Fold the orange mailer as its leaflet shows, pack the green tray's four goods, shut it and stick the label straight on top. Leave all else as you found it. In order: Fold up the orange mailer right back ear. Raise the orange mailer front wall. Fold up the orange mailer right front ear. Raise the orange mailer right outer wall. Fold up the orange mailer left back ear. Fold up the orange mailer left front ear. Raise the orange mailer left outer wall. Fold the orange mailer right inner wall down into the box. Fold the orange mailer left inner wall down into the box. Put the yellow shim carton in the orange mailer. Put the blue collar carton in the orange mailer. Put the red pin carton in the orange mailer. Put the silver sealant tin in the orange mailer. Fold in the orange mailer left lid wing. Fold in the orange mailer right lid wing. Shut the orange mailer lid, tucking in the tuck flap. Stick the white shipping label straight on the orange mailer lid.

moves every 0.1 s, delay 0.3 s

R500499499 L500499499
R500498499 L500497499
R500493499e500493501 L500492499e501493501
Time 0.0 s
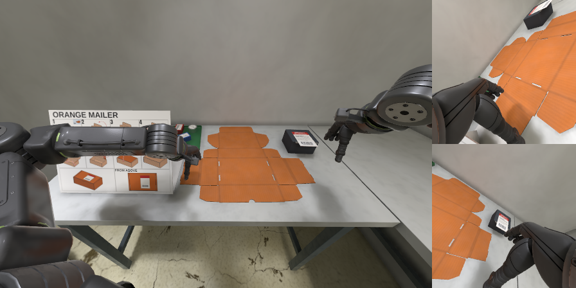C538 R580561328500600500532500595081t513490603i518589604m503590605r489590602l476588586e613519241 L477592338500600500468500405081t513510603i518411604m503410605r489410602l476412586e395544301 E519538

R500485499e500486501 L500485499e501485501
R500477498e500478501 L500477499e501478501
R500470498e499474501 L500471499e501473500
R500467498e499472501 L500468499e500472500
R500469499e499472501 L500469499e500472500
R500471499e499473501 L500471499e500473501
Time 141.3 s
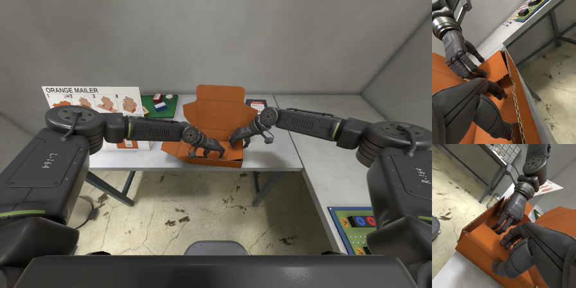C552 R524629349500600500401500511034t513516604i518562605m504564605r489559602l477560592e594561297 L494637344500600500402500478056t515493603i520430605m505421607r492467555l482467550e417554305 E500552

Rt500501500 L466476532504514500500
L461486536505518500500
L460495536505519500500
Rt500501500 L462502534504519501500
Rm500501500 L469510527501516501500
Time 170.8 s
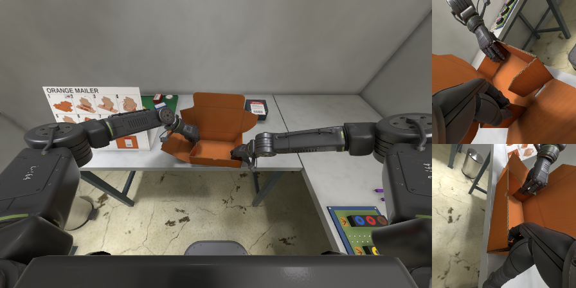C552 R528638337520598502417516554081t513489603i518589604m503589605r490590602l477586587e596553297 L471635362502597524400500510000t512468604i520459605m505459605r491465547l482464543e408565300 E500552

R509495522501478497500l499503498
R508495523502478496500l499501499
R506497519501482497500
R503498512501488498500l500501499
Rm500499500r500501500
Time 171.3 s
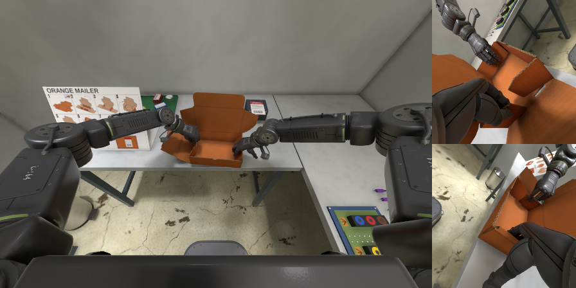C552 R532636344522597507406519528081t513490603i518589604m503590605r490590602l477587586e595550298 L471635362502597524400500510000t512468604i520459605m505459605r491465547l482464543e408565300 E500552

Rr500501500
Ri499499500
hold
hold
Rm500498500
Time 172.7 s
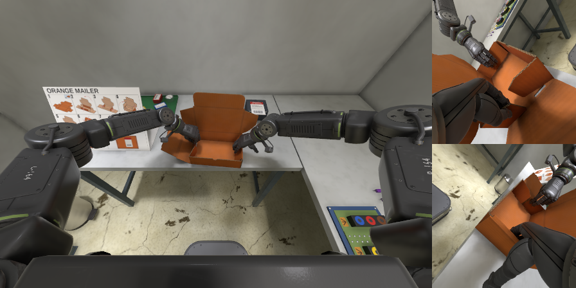C552 R533636348523597511403521515081t513490603i517590604m503590605r489590602l477585587e594552299 L471635362502597524400500510000t512468604i520459605m505459605r491465547l482464543e408565300 E500552

R497503502502499503500t500512500r500501500l500488502
R497503502502499503500t500511500l500499500
R497504502502499504500t500512500l500504499
R497504502502499504500t500505500i500496501m500497501r500499500l500507498
R496504502501499504500t500507499i500492501m500494500l500503499
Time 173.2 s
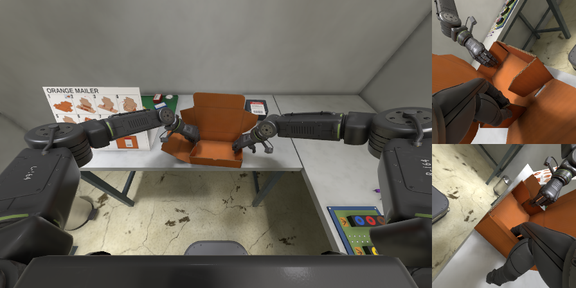C552 R532637349520597512403518515073t513502605i517587605m503589605r489582602l477574591e594553299 L471635362502597524400500510000t512468604i520459605m505459605r491465547l482464543e408565300 E500552

R496503502502498503500t500505499i500491501m500493500
R497504502502498503500t500505500m500495500r500498500l500499501
R497503502502499503500t500505500i500494500m500496500l500497501
R497503502501499503500t500504500i500494500m500496500l500498501
R496504502501499503500t500504499i500494500m500496500r500498500
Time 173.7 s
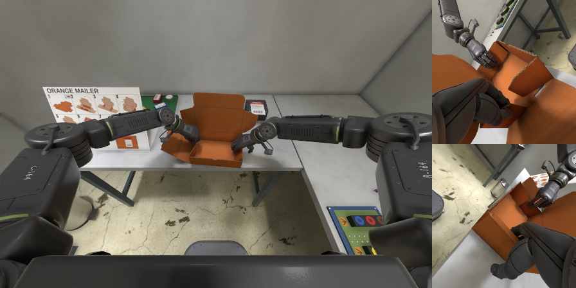C552 R530638350514598515402512513054t513515604i518581606m504583605r489584602l477579590e595557298 L471635362502597524400500510000t512468604i520459605m505459605r491465547l482464543e408565300 E500552

R496504502502499503500t500503499i500495500m500497500l499500500
R496504502502499504500t500503500i500495500m500497500
R497504502502499503500r500498500
R497504502502498503500t500502500i500497500m500498500l500499500
R497503502502498503500t500503500i500496500m500498500
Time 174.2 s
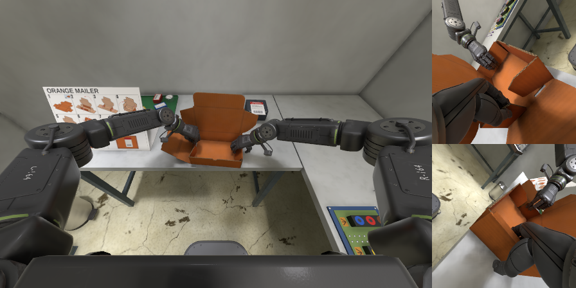C552 R529640351509598518401507512042t513521603i518575605m504577605r489581602l477576591e595559297 L471635362502597524400500510000t512468604i520459605m505459605r491465547l482464543e408565300 E500552

R496503502501499504500m500498500r500498500l500499500
R497504502501499503500t500503500i500496500m500498500l500499500
Rt500504499i500496500m500497500r500498500l500499500
Rt501505499i500495500m500496500r500498500l500499500
R499500500t501506499i499495500m500496500r500498500l500498500
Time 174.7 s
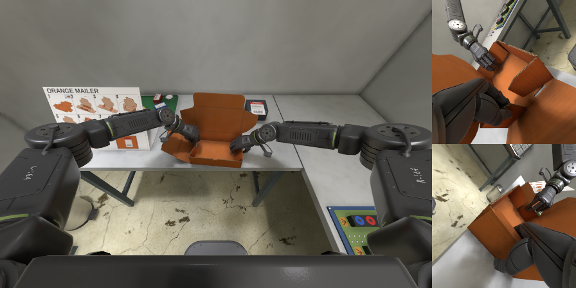C552 R527641352504598520400502510035t513524604i518571605m504574605r489579602l477575591e595563297 L471635362502597524400500510000t512468604i520459605m505459605r491465547l482464543e408565300 E500552

R499500500t501506499i499494500m500496500r500498500
Rt500507498i500493499m500496499r500497500
Rt500508497i500493499l500498500
Rt500506498m500498500r500498500
Rt500503500i500497500r500498500
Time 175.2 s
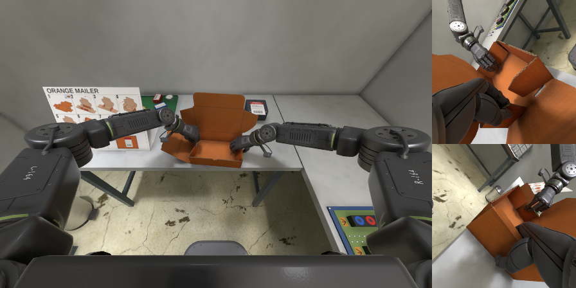C552 R527642352502598521400501509026t513529603i517567605m504570605r489576602l477572592e595563297 L471635362502597524400500510000t512468604i520459605m505459605r491465547l482464543e408565300 E500552

R498499500t500500501i500499500m500501500l500499500
R497499500t500499500i499500500
Rt500498500i500501500m500502500
Rt500498500r500499500
Rl500499500
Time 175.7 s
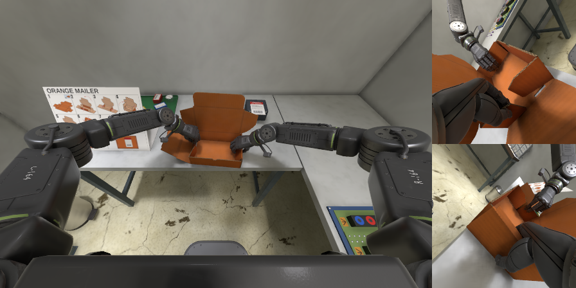C552 R527642352502598521400501509024t513529604i518565605m504567605r490573602l477570592e595563297 L470635362502597524400500510000t512468604i520459605m505459605r491465547l482464543e408565300 E500552

Rt499499500
hold
Rt501513499m500489501r500487500l499488500
Rt504523494i500493500m499488500r498490502l499483500
Rt505529489i500489500m500483494r499483496l500483499
Rt506535481m500483493r500483495l503485497
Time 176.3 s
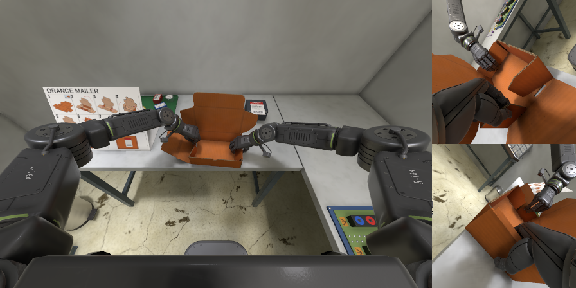C552 R527641352502598521400501509029t513526604i518567605m504568605r490572602l477568592e595563297 L471635362502597524400500510000t512468604i520459605m505459605r491465547l482464543e408565300 E500552

Rt505535480m501484493r502483494l503486496
Rt505534479i500497500m501484492r502485493l503486495 L498507499
Rt504534478i500497500m501485491r502485492l503486495
R497498501501501501500m500485491r502485492l504487494
Rr502485492
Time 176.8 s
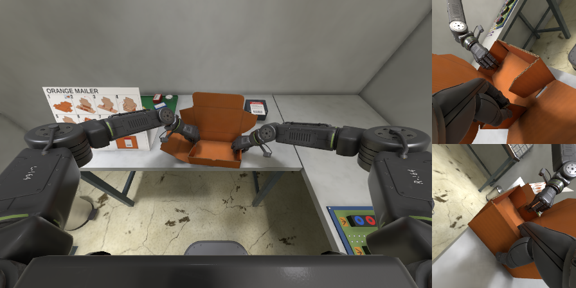C552 R527642352503598520400501508006t515536603i518556605m504553602r489552600l477551591e594563297 L470635362502597524400500510000t513468604i520459605m505459605r491465547l482464543e407565300 E500552

hold
hold
hold
R498500501
R498502500501503502500
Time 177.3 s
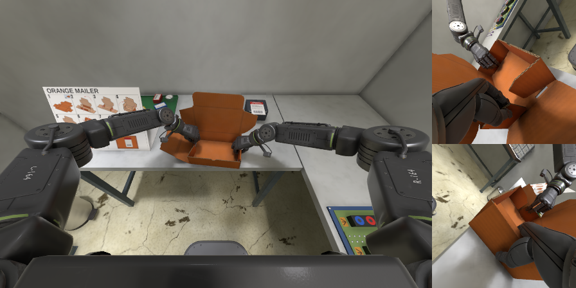C552 R527642351503598520400502507004t515535604i518554605m501550601r488549598l478548590e594563297 L470635362502597524400500510000t513468604i520459605m505459605r491465547l482464543e408565300 E500552

R498504499502504502500
R497505498
R497507497501504501500
R497508497501504501500e499499501
R498508497504504501500e499496502
R498508497509503500500e500493502
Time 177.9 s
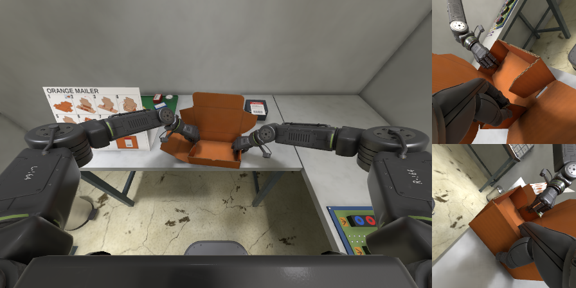C552 R526642351503598521400501509005t514534604i518554605m501549600r488548598l477547590e594564297 L470635362502597524400500510000t513468604i520459605m505459605r491465547l482464543e408565300 E500552

R498508497511502500500
R498508497512502500500e502496499
R498507497512502500500e505506495
R498507497513502500500
R499507498514501500500i500499500
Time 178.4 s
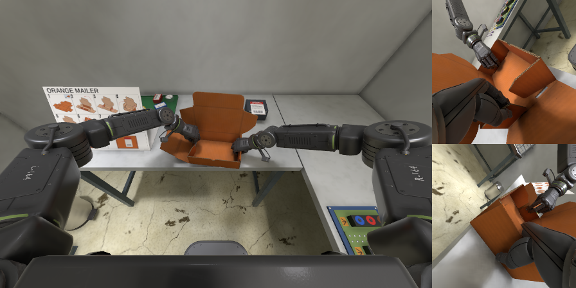C552 R526643351505595531401502510006t514533604i518554605m501549600r488548598l476547590e595560298 L470635362502597524400500510000t512468604i520459605m505459605r491465547l482464543e408565300 E500552

R499507499515501501500i500497500
R500508499516500501500
R500509499517500501500l505491495
R500510499518500500500
R501511499518500500500
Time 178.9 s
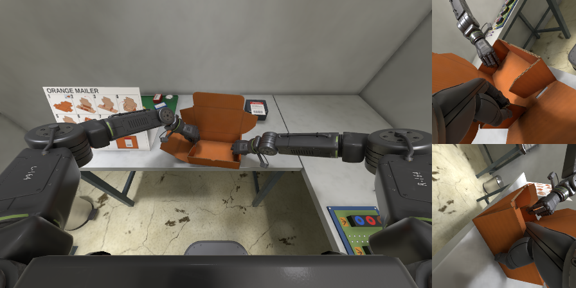C552 R526643351507589545401502512006t515531605i518552605m502547599r488546597l478545589e598565294 L470635362502597524400500510000t512468604i520459605m505459605r491465547l482464543e408565300 E500552

R501513499516499500500
R501515498513499499500
R501517498510500499500
R501518497509500500500
R501518497
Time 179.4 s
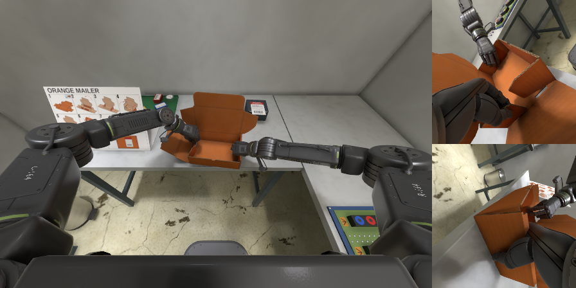C552 R526642352512581557401507511005t520530605i518551605m502545599r489544596l481542588e601572290 L471635363503597524400500510000t512468604i520459605m505459605r491465547l482464543e409565301 E500552

R501518497506501504500
hold
Rr502491494l501494496
Rl502492495
Rl503491494
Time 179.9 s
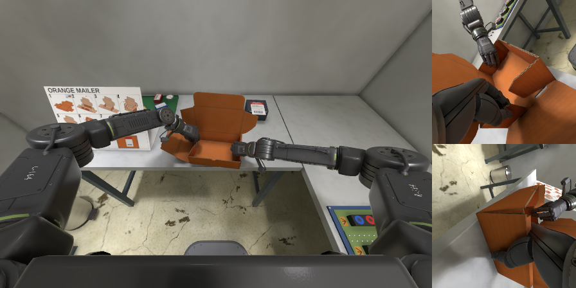C552 R526642353517578561401513511005t521531605i518551605m502545598r489543596l481541587e600573291 L471635363503597524400500510000t512468604i520459605m505459605r491465547l482464543e409565301 E500552

hold
hold
hold
Rm499505505r498505505l494507504
Rm499506505r498507505l492509504
Rm499506505r497508505l491510504
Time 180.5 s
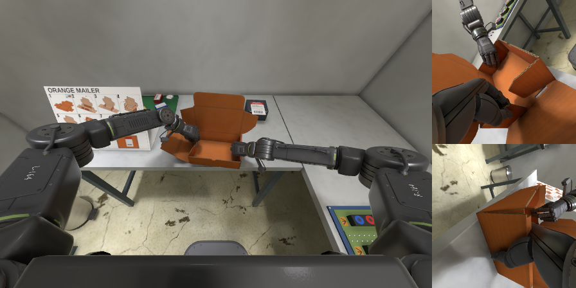C552 R526642353517578561401513510005t522531605i518551605m502545598r487543596l481540587e600573291 L471635363503597524400500510000t512468604i520459605m505459605r491465547l482464543e409565301 E500552

Rm499505504r498507503l494507503
Rm499501501r499500500l500501501
Rm500497498r501496498l503497500
Lt505462475i494520488m498518488r500499499
hold
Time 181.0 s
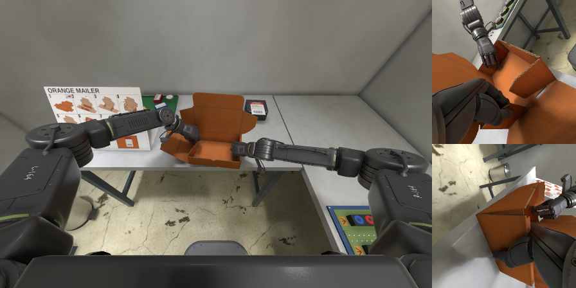C551 R526642352518579559402512514007t519533604i518552606m501552605r484552602l472551592e600574290 L471635363502597524400500510000t513468604i520459605m505459605r491465547l482464543e408565301 E500552

hold
Rm504488496r506488495l504495497
hold
Rl503495497
Ri500498500l503494497
Rl504493496
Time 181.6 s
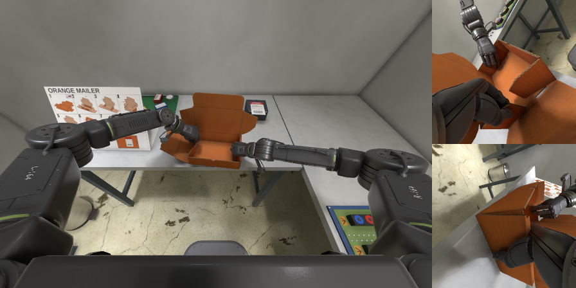C551 R526642352518579559402512514005t519532605i518552606m503549603r487547600l477546590e600575290 L471635362502597524400500510000t512468604i519459605m505459605r491464547l482464543e408565302 E500552

Rl505492496
hold
hold
hold
Rt494520491i499488494m499485490r503486490l500497498
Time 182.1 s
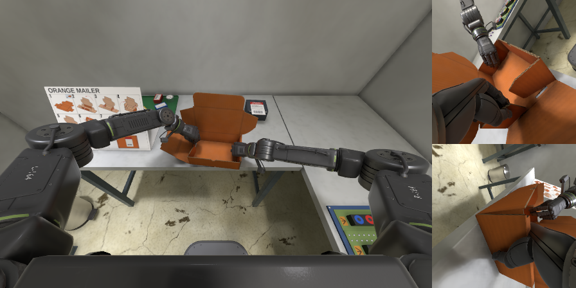C551 R526642352517579559401511513005t520531605i518550606m505547603r489545599l481542588e600575290 L471635363502597524400500510000t512468604i519459605m505459605r491464547l482464543e408565302 E500552

Rt494521491i499486494l500497497
Ri499483492l501496497
Rt495522491i499484491l501497497
Ri499484491l500497499
Rt495522491l500498500
R504517501r502490493l500499502
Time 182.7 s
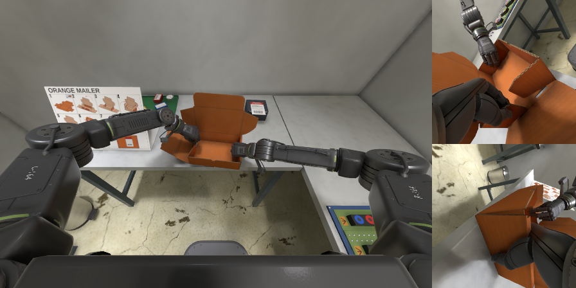C551 R526642352515579560401510511003t519528605i517544603m505543601r489541597l480540586e600575290 L471635363502597524400500510000t512468604i519459605m505459605r491464547l482464543e409565302 E500552

hold
hold
Rt495522492i501512503m501509505r496512506l493512505
Ri500513503m501515507r494516507l493513505
Rt495521492i500513503m501518507r493516506l493514504
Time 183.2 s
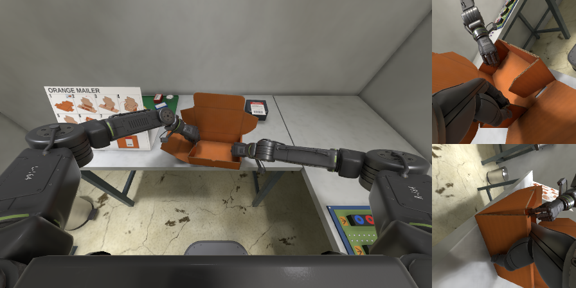C551 R525642352514579560401509511003t519526605i518542603m505542600r491540596l480539588e601575290 L471635363502597524400500510000t512468604i519459605m505459605r491464547l482464543e409565302 E500552

Ri500508501m500508503r497506502l498503500
Ri500499500m500496498r502496499l501497499
Ri500496499m499490496r504493498l502495499
Ri500495499r503494498
hold
